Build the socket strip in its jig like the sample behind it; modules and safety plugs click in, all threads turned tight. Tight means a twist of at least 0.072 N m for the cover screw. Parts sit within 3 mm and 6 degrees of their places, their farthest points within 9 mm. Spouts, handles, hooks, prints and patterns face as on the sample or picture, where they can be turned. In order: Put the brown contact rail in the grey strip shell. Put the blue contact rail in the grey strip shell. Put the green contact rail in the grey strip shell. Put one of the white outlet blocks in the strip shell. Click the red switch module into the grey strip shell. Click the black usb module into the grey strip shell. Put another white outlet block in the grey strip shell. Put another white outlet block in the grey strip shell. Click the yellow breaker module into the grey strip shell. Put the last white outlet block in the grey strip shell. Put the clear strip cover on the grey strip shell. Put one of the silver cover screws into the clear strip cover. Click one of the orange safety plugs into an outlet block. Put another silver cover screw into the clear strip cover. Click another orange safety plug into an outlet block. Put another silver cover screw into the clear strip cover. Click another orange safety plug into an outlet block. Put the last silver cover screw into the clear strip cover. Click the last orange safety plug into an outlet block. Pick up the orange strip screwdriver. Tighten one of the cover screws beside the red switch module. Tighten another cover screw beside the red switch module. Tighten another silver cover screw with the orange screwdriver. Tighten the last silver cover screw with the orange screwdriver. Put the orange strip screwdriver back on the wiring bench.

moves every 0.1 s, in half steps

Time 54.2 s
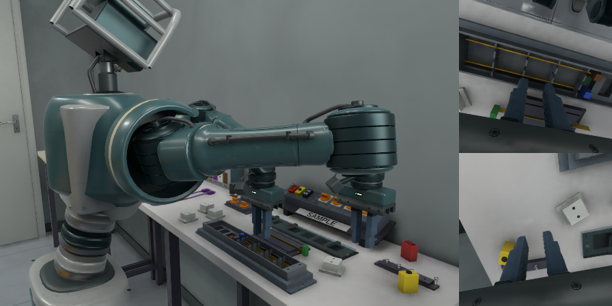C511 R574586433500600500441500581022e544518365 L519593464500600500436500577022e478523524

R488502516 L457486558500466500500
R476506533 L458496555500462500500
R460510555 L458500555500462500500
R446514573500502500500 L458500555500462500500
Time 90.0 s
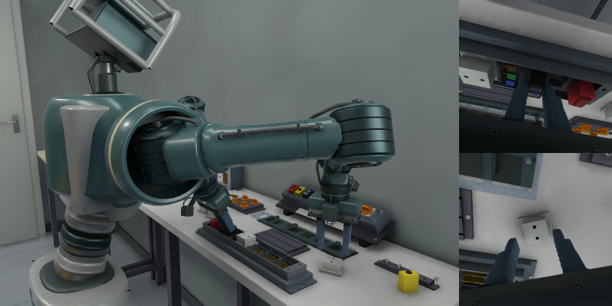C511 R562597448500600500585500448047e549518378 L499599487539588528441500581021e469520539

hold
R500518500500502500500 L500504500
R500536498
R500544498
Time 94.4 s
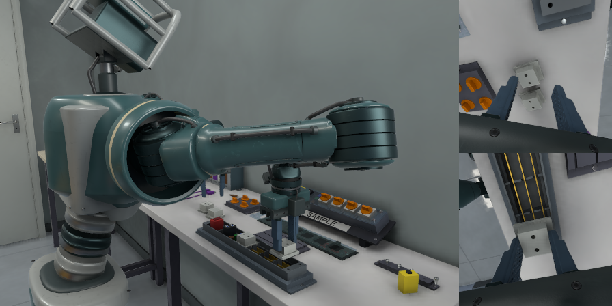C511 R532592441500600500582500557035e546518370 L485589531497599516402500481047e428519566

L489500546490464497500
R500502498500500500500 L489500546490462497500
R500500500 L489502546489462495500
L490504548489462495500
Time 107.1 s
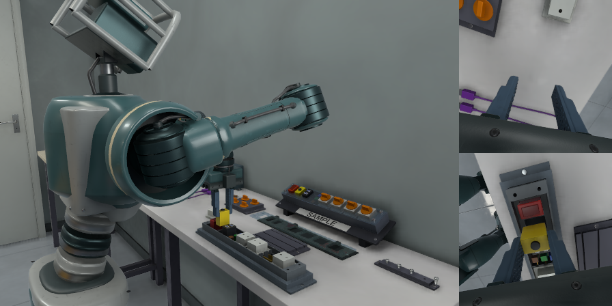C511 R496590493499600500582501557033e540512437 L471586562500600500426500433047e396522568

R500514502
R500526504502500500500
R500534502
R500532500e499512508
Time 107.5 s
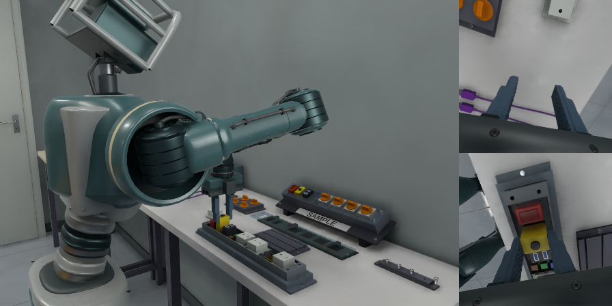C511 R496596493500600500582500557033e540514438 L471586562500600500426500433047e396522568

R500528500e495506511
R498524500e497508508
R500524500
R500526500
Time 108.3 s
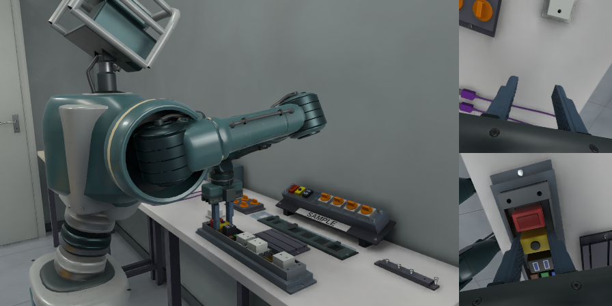C511 R496600493500600501582499557033e540516440 L470586562500600500426501433047e397521568

R500516500
R500504500
R500502500
hold
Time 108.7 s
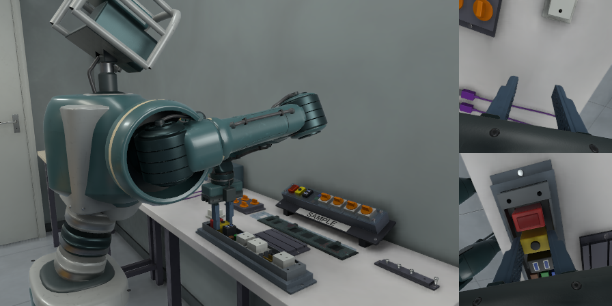C511 R496600493500600501582499557033e540516439 L471586562500600500426500433047e397521568

hold
hold
R500502500500500500510
R500502500500500500507
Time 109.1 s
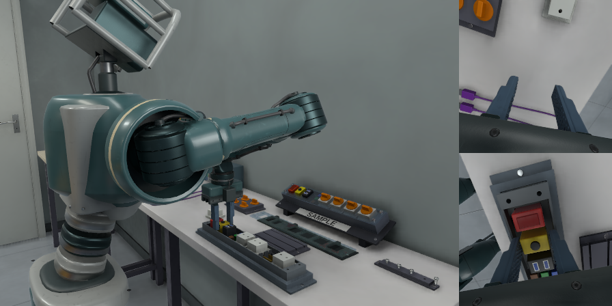C511 R496600493500600501582499557041e540516439 L471586562500600500426500433047e397521568

hold
hold
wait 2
R498498498
R500486498
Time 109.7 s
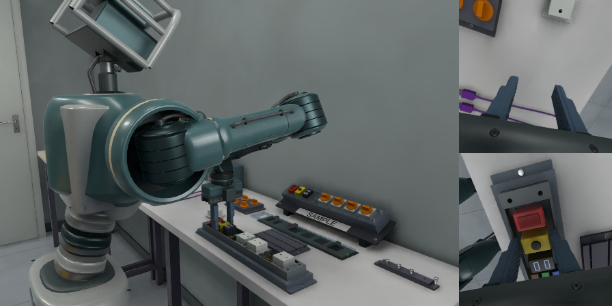C511 R495600493500600501582500557040e540516439 L471586562500600500426500433047e397521568

R502470498
R513456490
R530450478 L502500498
R555462459 L509502489
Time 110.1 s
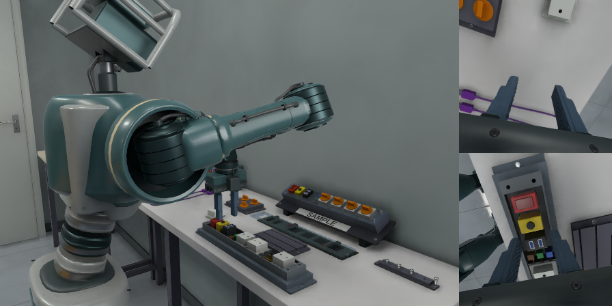C511 R500590490500600501582499557040e542512434 L471586562500600500426500433047e397521568

R576480443 L517504476
R586492431 L529506456
R588496431498500500500 L539510441
R588498431e518498399 L548516430
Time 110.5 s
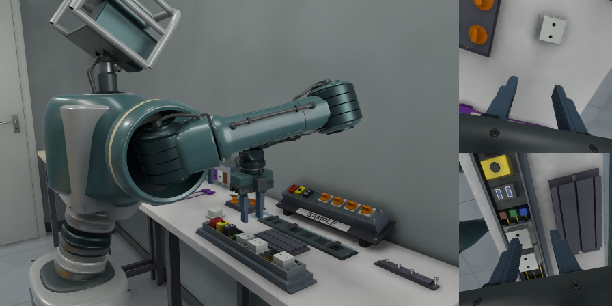C511 R518589476500600501582500557040e549511414 L478588552500600500426500433047e404521569

R591498433e510498400 L550522428
R588498431e504504401 L543536436
R588498431e499508405 L532544452
R589496433 L521542471498498500500
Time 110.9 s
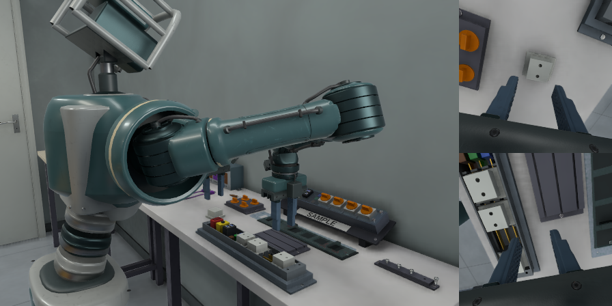C511 R537588462500600501582500557040e550511393 L486595540500600500426500433047e418522569

R589496433 L510532485
R589498433 L503518496500500500500
R589496433
R589496433 L500500500
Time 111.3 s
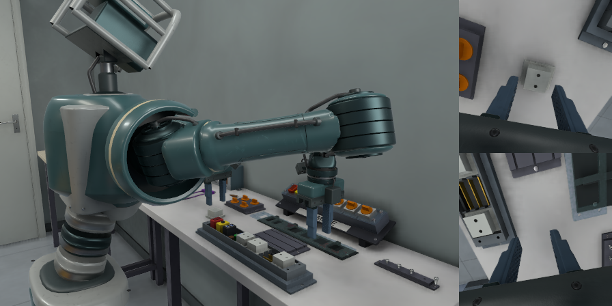C511 R556587447500600500582500557040e548515376 L487599539500600500426500433047e421524568

R589496433e482504448
R589498433
R589496433
R590498431498498500500
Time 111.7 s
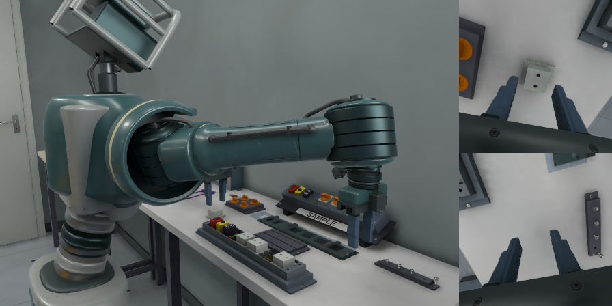C511 R575587433500600500582500557040e545517367 L487599539500600500426500433047e421524568

R589498433
R585498435
R577496440500500498500
R559498455
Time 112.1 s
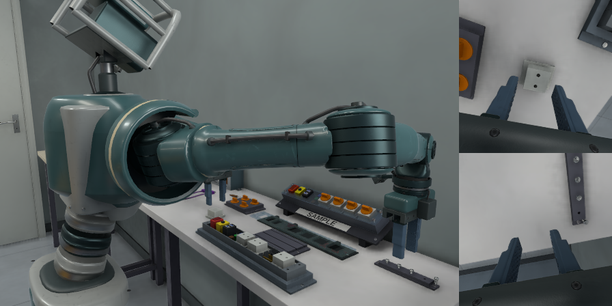C511 R593586420500600500582500558040e544519364 L487599539500600500426500433047e421524568

R539498471
R521498487e500492504
hold
R500500500
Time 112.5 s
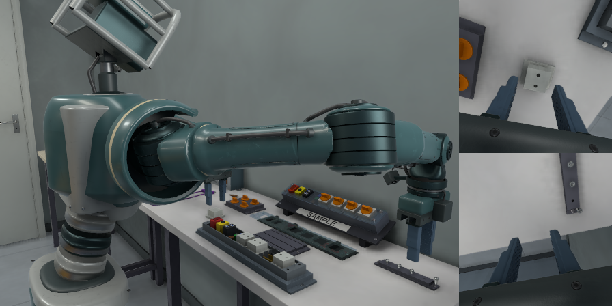C511 R596586417500600500582500558040e544518365 L487599539500600500426500433047e421524568

hold
L500504500
L498518500
L494534501
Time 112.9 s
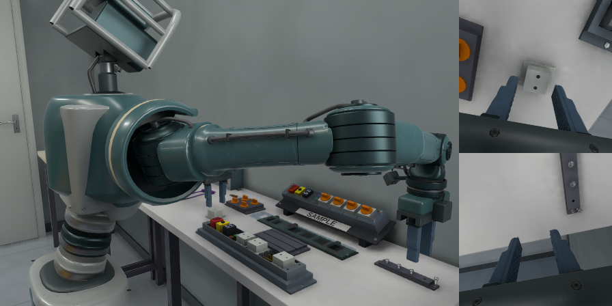C511 R596586417500600500582500558040e544518365 L487601539500600500426500433047e421525568

L496540500500498500500
L498536500
L500522500
hold
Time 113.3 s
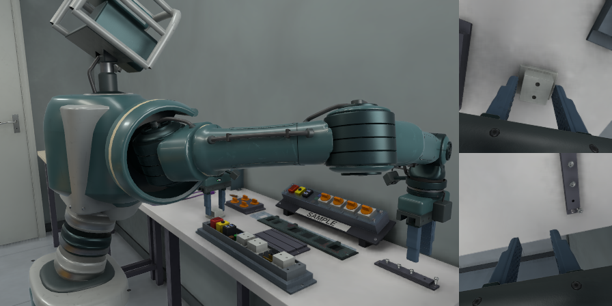C511 R596586417500600500582500558040e544518365 L486607539500600500426500432047e422528568

hold
hold
L500500500500500500460
L500500500500500500460
L500500500500500500460
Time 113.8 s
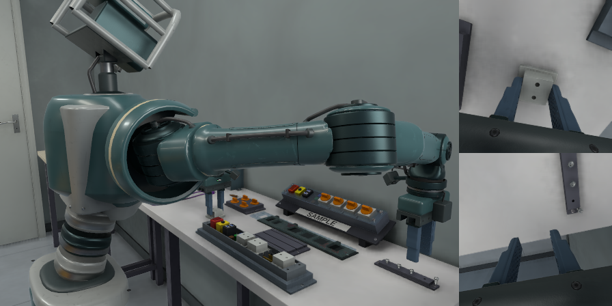C511 R596586417500600500582500558040e544518365 L486607539500600500426500432036e422528568

L500500500500500500464
hold
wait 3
L502482498
L501460494
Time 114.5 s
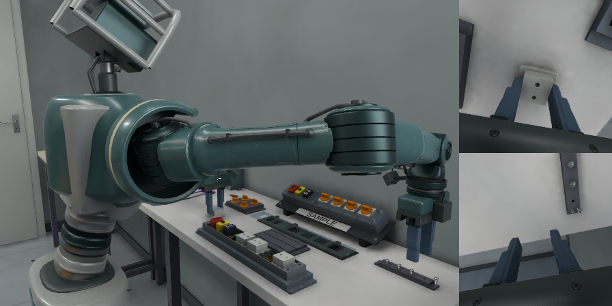C511 R596586417500600500582500558040e544518365 L487605538500600500426500432035e422527568

L506432485500502500500
L511416473
L520420449500504500500
L527436426
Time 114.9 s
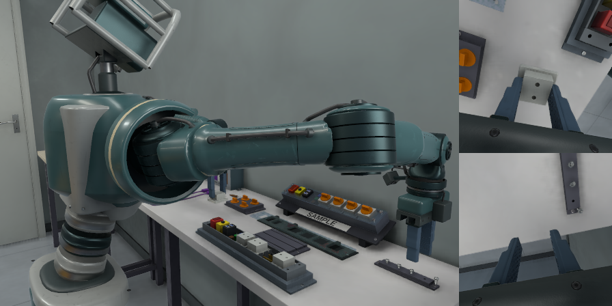C511 R596586417500600500582500558040e544518365 L490589530500600500425500434035e424521568

L535464409500504500500e577470473
L541486402500504500500e588482465
L544498398500504500500e595494456
L544500398500504500500e593498451
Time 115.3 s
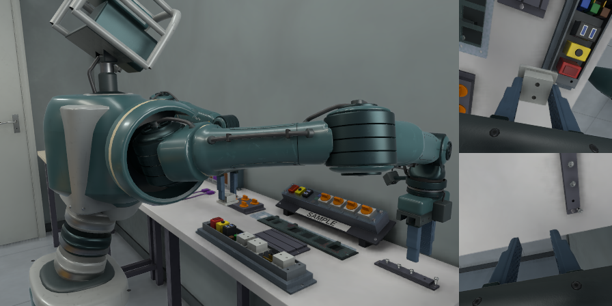C511 R596586417500600500582500558040e544518365 L499585510500600500423500436035e442517561

L542500396500504500500e590496443
L544500396498504500500
L544500398498504500500
L542500398500504500500
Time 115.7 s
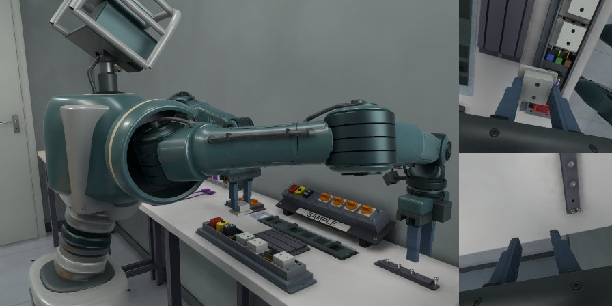C511 R596586417500600500582500558040e544518365 L509585488499600500421499438035e461517548

L542500398500504498500
L544500396500504498500
L544502396500504498500
L542506398500504500500
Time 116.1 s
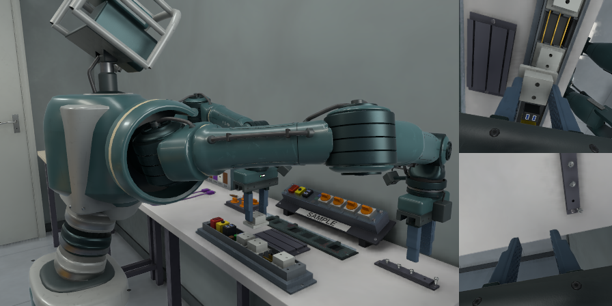C511 R596586417500600500582500558040e544518365 L519586466500600500420500440035e475518530

L539520409498504500500
L533534423
L522540451
L511536476
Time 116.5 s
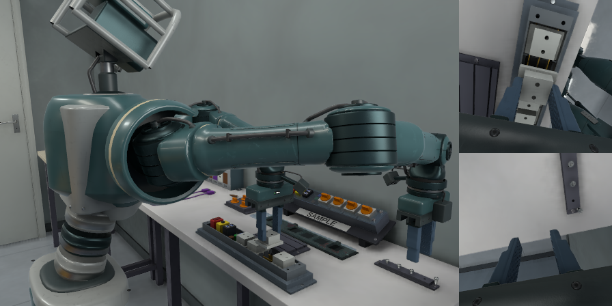C511 R596586417500600500582500558040e544518365 L525592453499600500419500442035e483523514

L505524493500500498500
hold
L500500500
hold
L500500502
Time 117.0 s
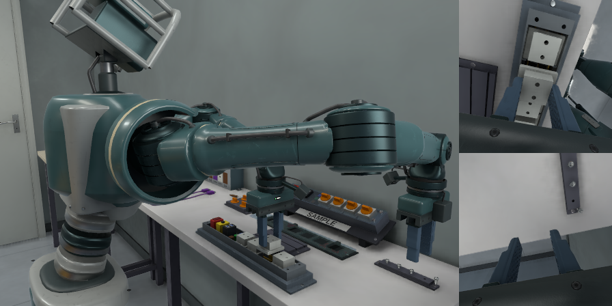C511 R596586417500600500582500558040e544518365 L525594452500600500419500442035e483525512

L500510500
L498522500
L498524500
L500522500
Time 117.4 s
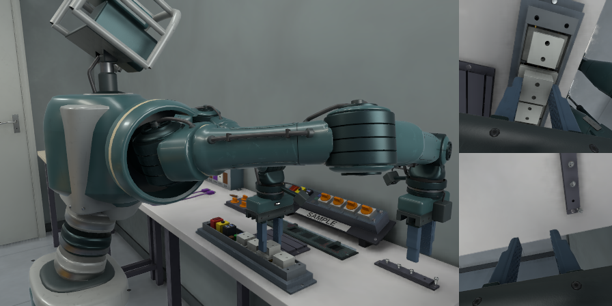C511 R596586417500600500582500558040e544518365 L525598452500600500419500442035e483527512

L500518500
L500514500
L500508500
hold
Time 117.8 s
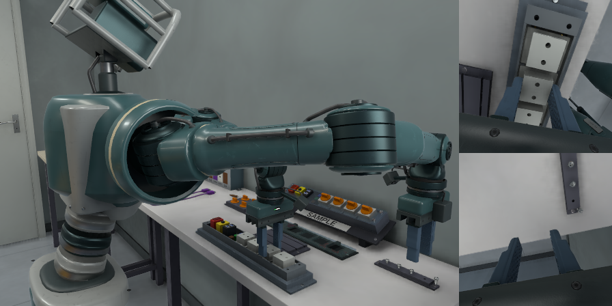C511 R596586417500600500582500558040e544518365 L525601452500600500419500442035e483528512

hold
L500502500502500500537
hold
hold
hold
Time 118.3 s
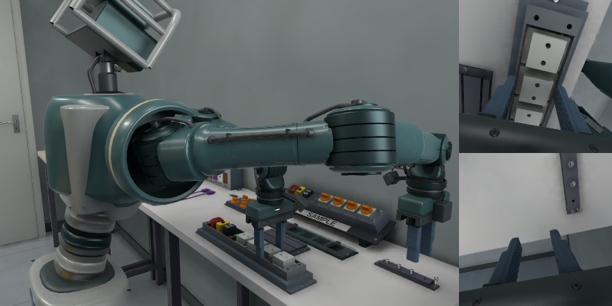C511 R596586417500600500582500558040e544518365 L525601452500600501419501442057e483528512

hold
hold
hold
hold
L500496500
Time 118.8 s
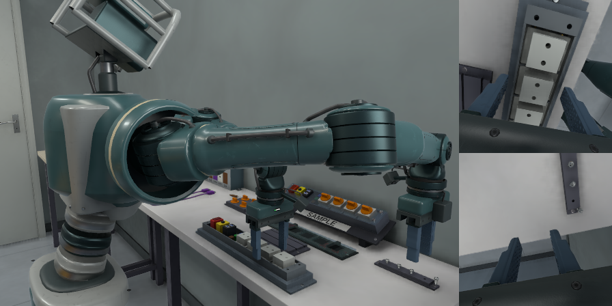C511 R596586417500600500582500558040e544518365 L525601452500600501419501442072e483528512

L500486500
L500472502
L503458508
L510450519
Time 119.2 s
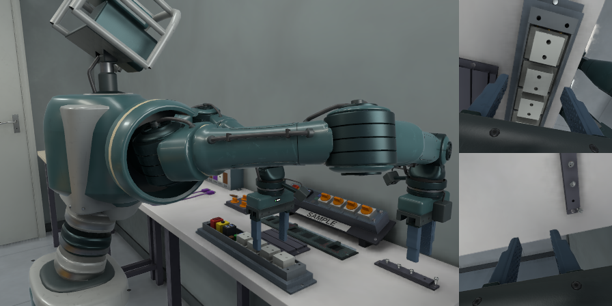C511 R596586417500600500582500558040e544518365 L525594453500600501419501442072e483525513

L523460544
L537474570
L545486587498498502500
L547494591
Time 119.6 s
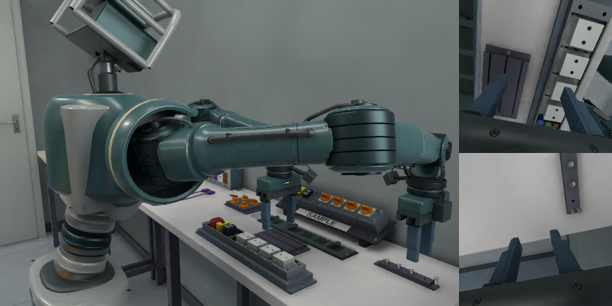C511 R596586417500600500582500558040e544518365 L533589468500600500419500441072e481523519

L547500589
L547502589
L547504589500500498500
L547510587
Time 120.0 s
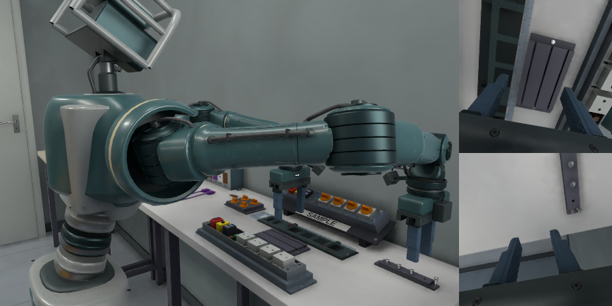C511 R596586417500600500582500558040e544518365 L542590488500600500419500441072e478524525

L539528572
L531546555500498500500
L520548534
L512536517
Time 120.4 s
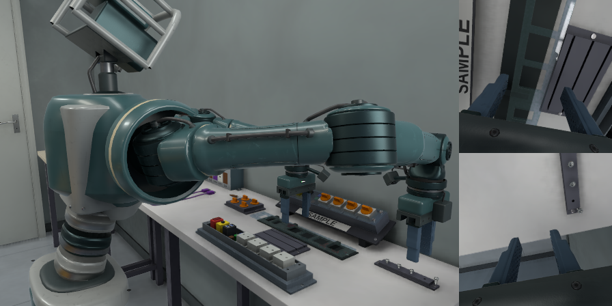C511 R596586417500600500582500558040e544518365 L548599498500600499420499440072e479530524

L503518506
L500506502
hold
hold
L500514502
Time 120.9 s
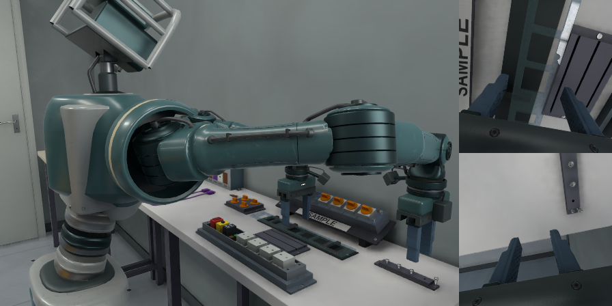C511 R596586417500600500582500558040e544518365 L548600499500600500420500440072e479531524

L499526506
L498532504500498500500
L500528502
hold
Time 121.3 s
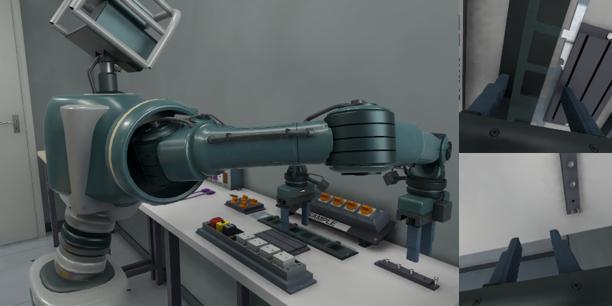C511 R596586417500600500582500558040e544518365 L547606499500600500420500440072e479534524

L500504500
L500500500
hold
L500500500500500500460
L500500500500500500460
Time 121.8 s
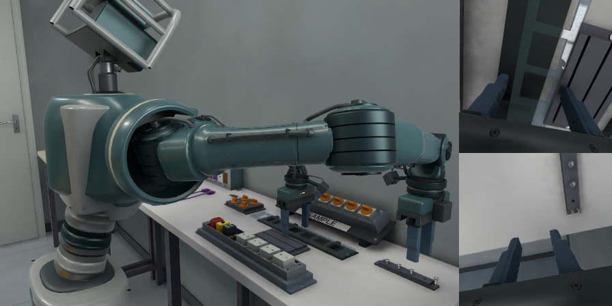C511 R596586417500600500582500558040e544518365 L547607499500600500420500440070e479535524

L500500500500500500460
L500500500500500500460
L500500500500500500490
L500500500500500500490
L500500500500500500490
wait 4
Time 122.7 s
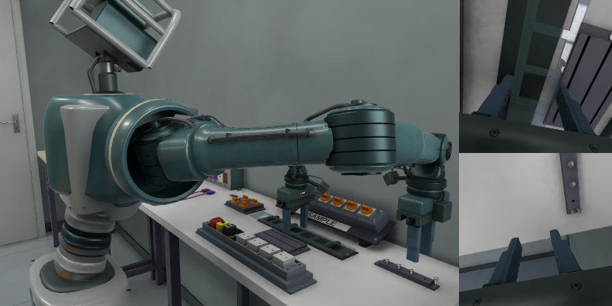C511 R596586417500600500582500558040e544518365 L547607499500600500420500440059e479535524

R502502514500500500477 L498484500
R506504530 L496466497
R508508551 L487442492
R510512569 L474430481
